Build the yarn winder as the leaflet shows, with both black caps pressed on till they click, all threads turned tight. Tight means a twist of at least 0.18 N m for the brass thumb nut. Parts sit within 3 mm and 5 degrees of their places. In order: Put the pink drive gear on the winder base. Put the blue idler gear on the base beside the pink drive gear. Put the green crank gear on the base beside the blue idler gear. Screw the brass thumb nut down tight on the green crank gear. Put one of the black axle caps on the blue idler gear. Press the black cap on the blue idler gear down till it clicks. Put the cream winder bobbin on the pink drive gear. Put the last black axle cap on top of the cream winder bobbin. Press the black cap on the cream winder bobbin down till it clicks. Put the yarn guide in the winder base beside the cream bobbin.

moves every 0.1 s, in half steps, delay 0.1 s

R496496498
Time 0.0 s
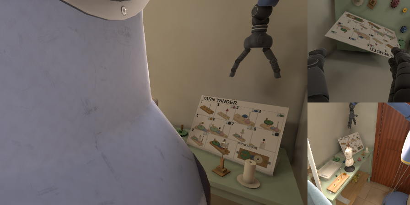C514 R617511450501600500412500547152t500408677i515590678m485590678e530397381

B500502499
B500508498
B500516495
B501524492
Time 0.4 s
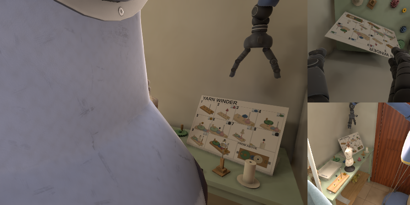C514 R617511450500600500412500547152t500408677i515590678m485590678e529397381

B501532490
B501540488
R497498500 B501547486
B502553483
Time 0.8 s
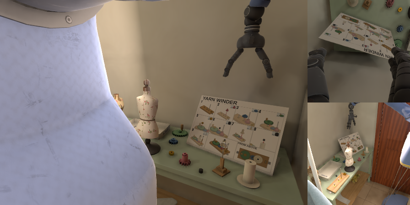C514 R607511453500600500414500551152t500408677i515590678m485590678e517397387

B502558482
B503562481
B503566480
B503570478
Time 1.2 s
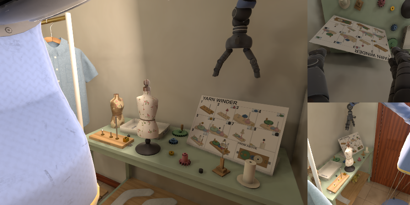C514 R597511457500600500416500555152t500408677i515590678m485590678e506397394

B503572477
B503573477
B502573478
B502574478
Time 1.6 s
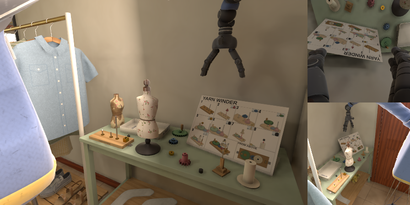C514 R581511463500600500421500561152t500408677i515590678m485590678e484397409

B503572478
B503568479
B503564480
B502560481
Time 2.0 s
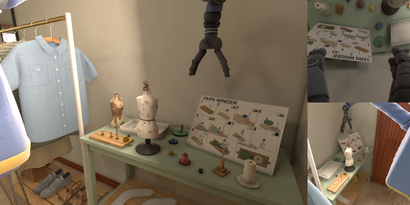C514 R569511469500600500424500565152t500408677i515590678m485590678e471397419

B502555482
B502549485
B502543487
B501536489
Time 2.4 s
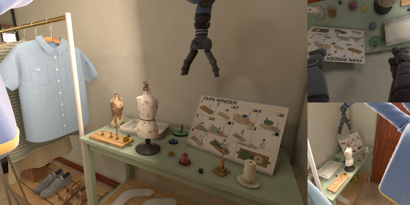C514 R558511475500600500428500569152t500408677i515590678m485590678e456397432

B500528491
B500520494
B500511497
hold
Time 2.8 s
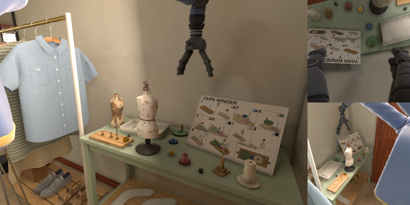C514 R554511478501600500429501571152t500408677i515590678m485590678e451397436

hold
hold
hold
hold
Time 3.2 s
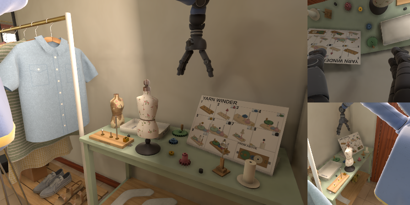C514 R555511477500600500429500571152t500408677i515590678m485590678e451397436

R494496502
hold
hold
hold
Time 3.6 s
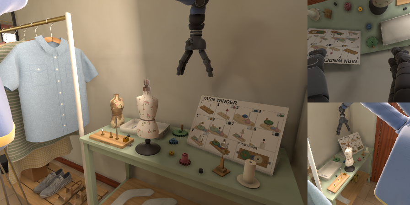C514 R554511477500600500429500570152t500408677i515590678m485590678e451397436

hold
hold
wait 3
R503494476496496501500t500502500i500498500m500498500
R507492448490492503500t500511500i500489500m500489500
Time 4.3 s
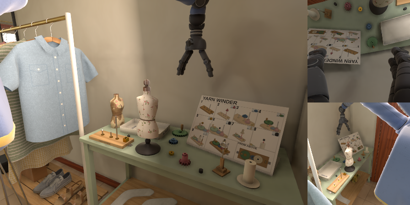C514 R555511477500600500429500571152t500408677i515590678m485590678e451397436

R515490418486488505500t500512500i500488500m500488500
R520488394480484507500t500511499i500489499m500489499
R523486378476484507500t500508499i500490499m500490499
R522486373474484509500t500506500i500489500m500489500
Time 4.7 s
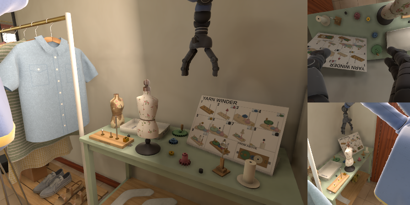C514 R559509458497599488422505563133t500421677i515577678m485577678e455398435

R521486372473484510500t500506500i500488500m500488500
R522486369473486510500t500506500i500488500m500488500
R520484370471488511500t500507500i500488500m500488500e541512485
R517484370469490512500t500508500i500488500m500488500e542510483
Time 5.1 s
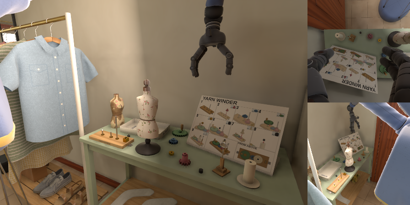C514 R564507431493595470415510553111t500429677i515563678m485563678e460400433

R516482368469490512500t500508500i500488500m500488500e540522491
R513484367469492512500t500509500i500488499m500488499
R510482370468494513500t500509500i500488493m500488493
R507482369466496514500t500510500i500488488m500488488
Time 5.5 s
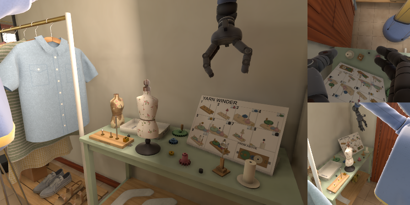C514 R568503403487586451411512545088t500439677i515549677m485549677e465405433

R505482369464498516500t500510500i500487484m500487484
R501480367462500515500t500510499i500489488m500489488
R495478369460504516500t500511492i500496493m500496493
R489476368458506517500t500512487i500497498m500497498
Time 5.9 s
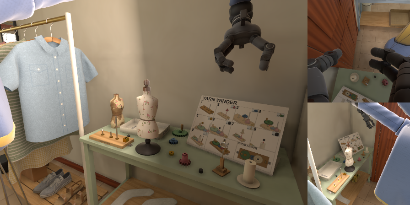C514 R569499375478570432410512541060t500450676i515533661m485533661e472418436

R482474368458508517500t500512483i500497499m500497499
R474472371457510519500t500512488i500497500m500497500
R466470374452514519500t500506499i500498499m500498499
R460470379449516522500t500503503i500494498m500494498e539648506
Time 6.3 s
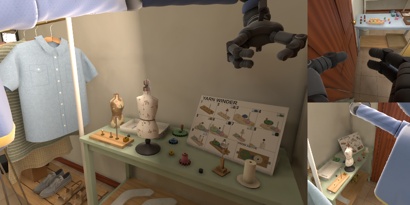C514 R565494347465545418411512544041t500466659i515530660m485530660e479440440

R453472393451518520500t500497501i500499500m500499500e527644507
R448472407454518518500t500500497e515644507
R444472422456518514500t500502496i500502501m500502501e508648501
R443474437458518513500t500509495i500497499m500497499e507650495
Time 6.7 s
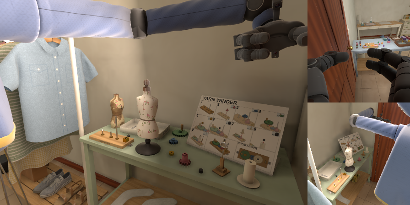C514 R556487326450512414416516551039t500466660i515528660m485528660e482469441

R443478447460518514500t500502499i500501500m500501500e503652488
R443480452462516512500e498660480
R442480460463516510500e495660472
R440480471464516508500e492652464
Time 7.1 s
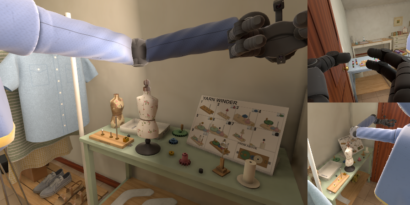C514 R544482315439486422421523557036t500470658i515528659m485528659e481498438

R438480478464516508500e486654456
R437480481463516507500e482656447
R437480488464514504500e477654437
R436480497464512504500e472652434
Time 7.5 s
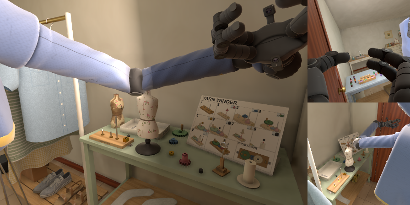C514 R533478311433468433426533559037t500469658i515529660m485529660e479521432

R435480505462512502500e464648425
R433480509463512500500e463642414
R430482516462510498500e457642405
R430486526460506496500e448636400
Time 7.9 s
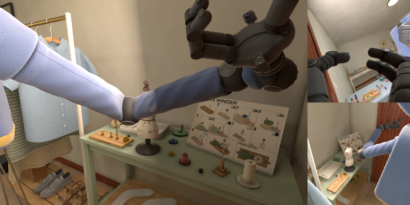C514 R519474312427452451432549554037t500469658i515529660m485529660e469556414

R429488531460504496500e442632391
R425488536459502495500e439626381
R421492547455496493500e433618378
R415494556454492491500e426608373
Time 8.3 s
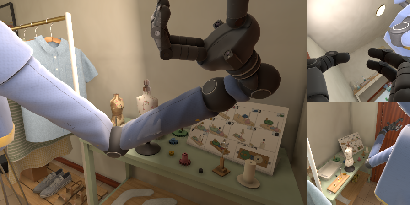C514 R504471319424444466435565539037t500469658i515529660m485529660e456580394

R411500564453486489500e422598374
R408504571452480488500e419588373
R408510574453474489500e418578375
R409512575453468489500e418566382
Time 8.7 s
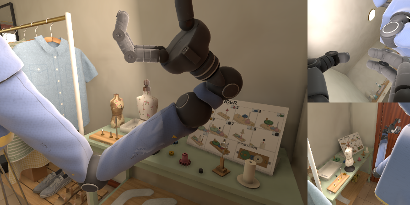C514 R488471331423441474437577512037t500469658i515529660m485529660e443593379

R415512571456464490500e426554393
R430510560464468491500e443538410
R451508545474476494500e464526430
R475502523e489514454
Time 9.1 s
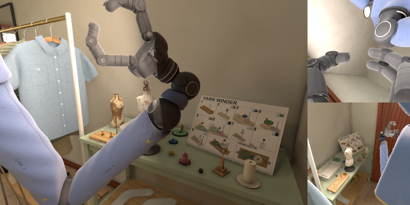C514 R470474347426439471445579472037t500469658i515529660m485529660e425604360

R490500507493498497500
R497498500
hold
R489498508494496499500
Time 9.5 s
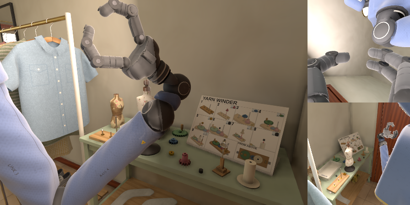C514 R468474348426439471447578467037t500469658i515529660m485529660e425605357

R468500530486482498500
R448504554475468493500
R433504578467454489500
R426506592460448485500
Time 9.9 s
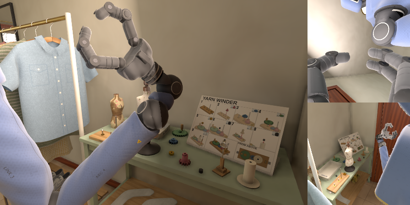C514 R461475356430437467457575450037t500469658i515529660m485529660e420608349

R424508604454446481500
R427512601455452478500e589492390
R435514591458460476500e613478407
R440516585460466475500
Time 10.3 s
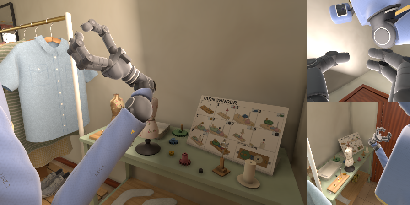C514 R446477377436435459491558419037t500469658i515529660m485529660e433607331

R444518577461474474500
R450524570463482472500
R455528564465486471500
R461532562466490470500
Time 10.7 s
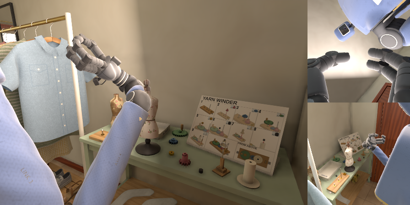C514 R436482393433436463517535408038t500469658i515529660m485529660e460597319

R467536558470496468500
R475540555471500467500
R480542551473504465500
R489546550478510462500
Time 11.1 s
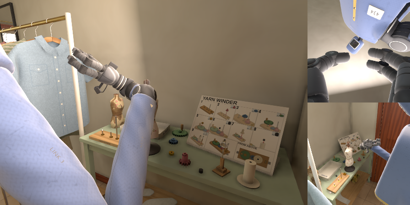C514 R430490403424442471526513404038t500469658i515529660m485529660e481585314

R499552547484518457500
R507556544489522454500e616376473
R516556536497524451500
R522556531507526448500
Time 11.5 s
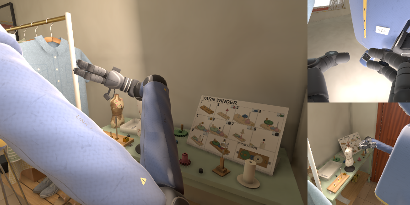C514 R430504414407466488516494401038t500469658i515529660m485529660e509557309

R526554523519526444500
R526552516530522442500
R529550509539516440500
R530552503543508440500
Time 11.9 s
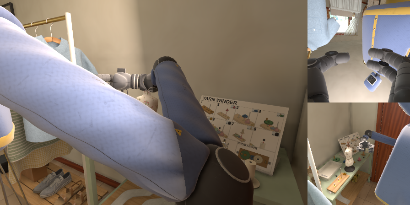C514 R436517419400504502498508400038t500469658i515529660m485529660e524533305

R529554499543500440500
R531554495543492440500
R535556494539486438500
R541560493536482437500
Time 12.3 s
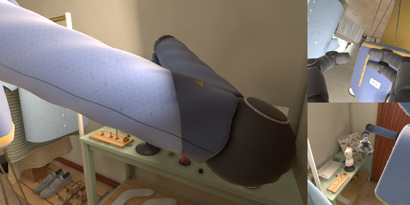C514 R443530419410542508510538408038t500469658i515529660m485529660e531517305

R547560491532480438500
R550556491524482441500e521432502
R551552493518482446500e524414503
R554546493513482449500e522408504
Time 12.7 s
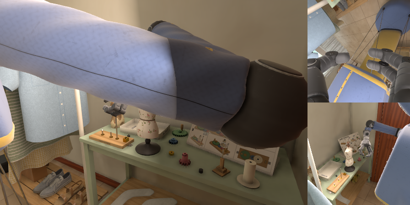C514 R455544417433574510540546421038t500469658i515529660m485529660e536503307

R557544494509486451500e517414500
R560544494507488451500e514422502
R567546494506490449500e511424509
R576546497503492446500e510424515
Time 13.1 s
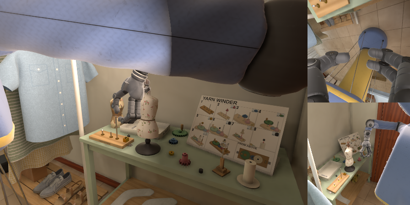C514 R469555415461592509562533429038t500469658i515529660m485529660e539486309

R586548500501498443500e510424520
R596550503501504440500e508430531
R602550506505514438500
R605548509511524436500e503420552
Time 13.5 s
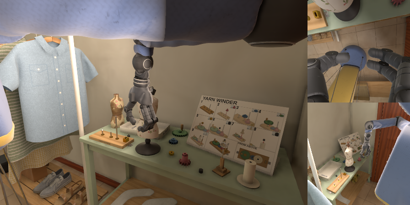C514 R490566415500599510571507430038t500469658i515529660m485529660e541472315

R600548512517532438500e501408570
R602548516526540440500e498410590
R586544517532542448500e495436597
R558540515535536463500e494466588
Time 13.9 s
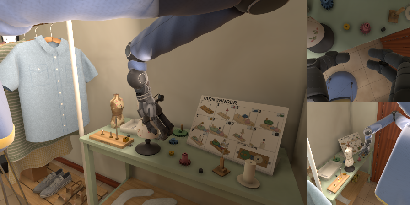C514 R509575418537591517556492418038t500469658i515529660m485529660e541459327

R539536514527526476500e497502554
R527532510516514488500e501522522
R516528506507506495500e503528500
R505512504
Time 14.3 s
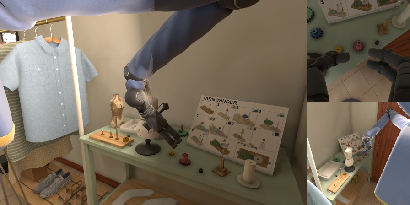C514 R522583421558578523538499408038t500469658i515529660m485529660e540457340

hold
hold
hold
hold
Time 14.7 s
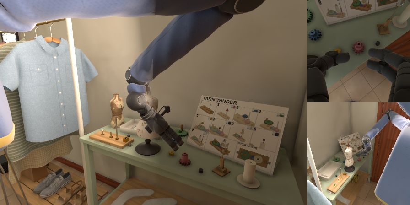C514 R522584421558578524538500408038t500469658i515529660m485529660e540458340

hold
R494496502
R493496500
hold
hold
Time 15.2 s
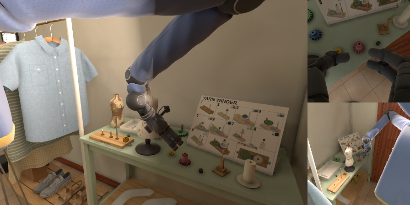C514 R522584421558578524538500408038t500469658i515529660m485529660e540458341

R505510504
R514524510
R523534511
R527536513502500499500
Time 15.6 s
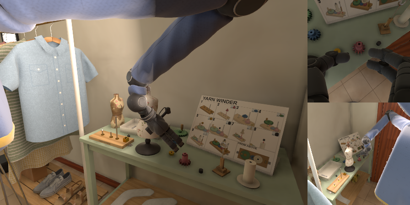C514 R524588423558578523538499407038t500469658i515529660m485529660e540461339

R528540515
R527540513e506546467
R527540513e503556456
R528540512e501552457
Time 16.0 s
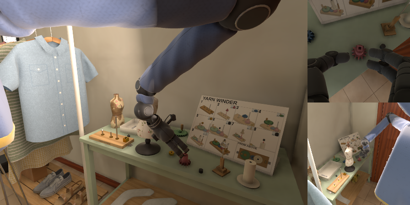C514 R531597425559578523538499407038t500469658i515529660m485529660e541470335

R525532511e499532471
R520530510e499522481
R516522508e498516484
R512514506e500510486
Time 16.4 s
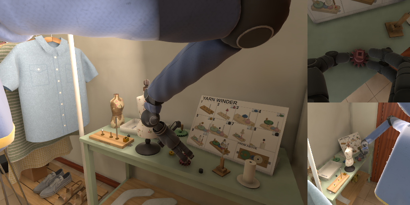C514 R536604427559578523538499407038t500469658i515529660m485529660e541475333

Re498508487
R498498501
R496498501500502500500
hold
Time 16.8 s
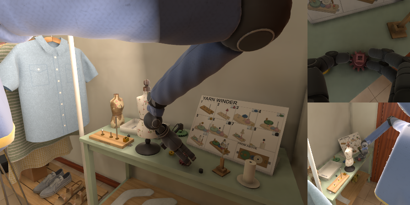C514 R538607428558578524538500407038t500469658i515529660m485529660e541476332

hold
Rt500504500i500496500m500496500
Rt500505500
Ri500496500m500496500
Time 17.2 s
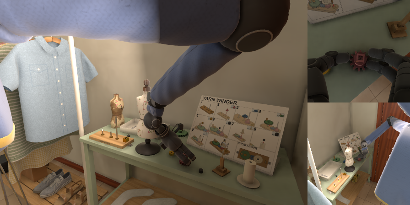C514 R538607428559578523537500407037t500469658i515529660m485529660e541476333

Rt500503500i500496500m500496500
R497498500t500502500i500496500m500496500
Rt500502500i500496500m500496500
Rt500503500i500496500m500496500
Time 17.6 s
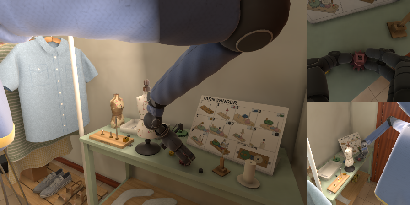C514 R538607428559578523537500407025t500475659i515522660m485522660e541476333

Rt500504500i500496501m500496501
Rt500499500i500496501m500500501
Ri500495500m500501500
Rt500501499i500499499m500498499
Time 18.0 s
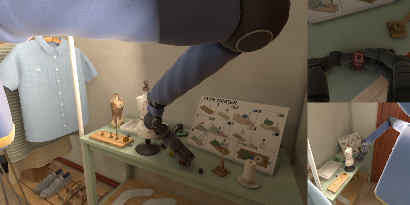C514 R538607428559578523537500407023t500475659i515519661m485521661e541476333

Rt500507497i500497498m500495498
R497496500t500508497m500494498
Rt500506497
Rt500506498i500496498m500494497
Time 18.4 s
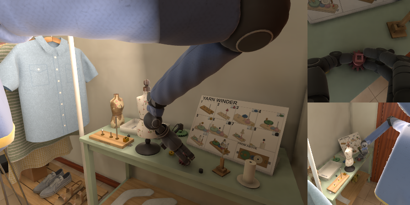C514 R538607428559578523537500407020t500477658i515518660m485521660e541476333

Rt500506498i500495498m500493497
hold
R496494501t500507497i500494497m500492496
R491474501
R480450500502498499500
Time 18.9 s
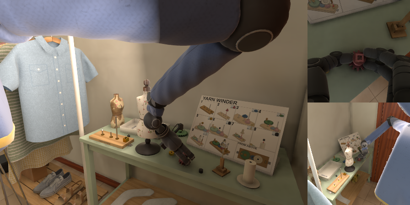C514 R538606428559578523537500407019t500478658i515518660m485521660e541476333

R450438496503494500500m500491496
R421438493503492500500t500506498
R405440494503492500500t500507498i500495498
R397442497503492500500t500508497i500494497m500490495e500472554
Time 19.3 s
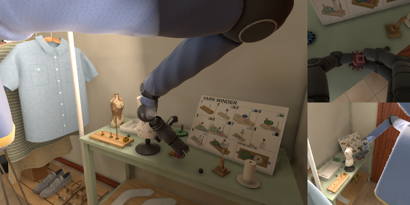C514 R529595427557577527540502409018t500478657i515517659m485520660e541471332

R396444503502492499500t500509496i500493497m500489495e492466585
R397448510500494500500e485464609
R408456516498496501500t500509496i500493497m500488494e478460621
R422464521497498500500e467438632
